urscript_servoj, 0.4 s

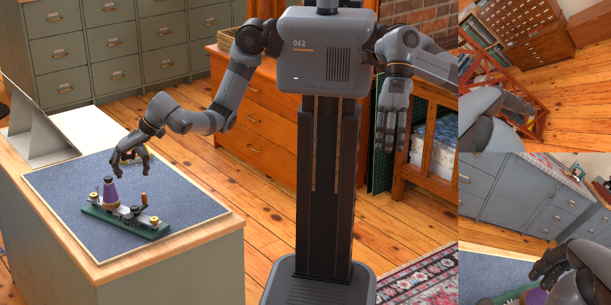R joints 1 21 12 113 -12 -99 60, 469 -499 198, 1 0 -100, 30 -95 0, 59, tips 17 9 124, 27 85 125, 6 84 125, -13 40 67. L joints 41 64 -19 130 57 -98 54, 556 214 430, 0 1 -100, -100 1 0, 96, tips 17 13 122, 29 -106 123, 6 -107 125, -18 -107 121. Torso joints 723. Base. Camera 1977 252 1094, -85 -26 -45, -27 96 -3
servoj([0.0170, 0.3595, 0.2059, 1.9684, -0.2180, -1.7270, 1.0424]) # right
rq_move(99) # right
set_thumb([0.017, 0.009, 0.124]) # right
set_index([0.027, 0.085, 0.125]) # right
set_middle([0.006, 0.084, 0.125]) # right
set_ring([-0.013, 0.040, 0.067]) # right
servoj([0.7144, 1.1212, -0.3237, 2.2749, 1.0020, -1.7040, 0.9433]) # left
rq_move(0) # left
set_thumb([0.017, 0.013, 0.122]) # left
set_index([0.029, -0.106, 0.123]) # left
set_middle([0.006, -0.107, 0.125]) # left
set_ring([-0.018, -0.107, 0.121]) # left
set_torso([0.723])
set_base([0.000, 0.000, 0.0000])

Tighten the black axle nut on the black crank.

servoj([-0.0440, 0.3190, 0.1994, 2.2732, -0.2632, -1.9591, 0.9750]) # right
rq_move(62) # right
set_thumb([0.016, 0.003, 0.124]) # right
set_index([0.027, 0.091, 0.125]) # right
set_middle([0.006, 0.091, 0.125]) # right
set_ring([-0.013, 0.041, 0.066]) # right
servoj([0.7154, 1.1206, -0.3251, 2.2738, 1.0013, -1.7038, 0.9432]) # left
set_base([0.000, 0.000, 0.0001])
